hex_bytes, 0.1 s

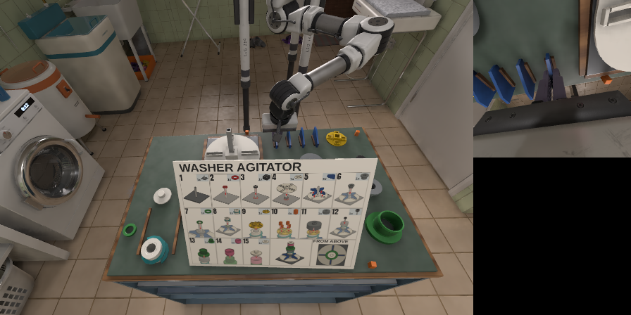R 110 586 553, 0 98 20, -100 0 0, 5. Base. Camera 627, -5 78 62, 100 7 0

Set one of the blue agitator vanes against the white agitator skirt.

7F08107858047FB81EFFF800800800
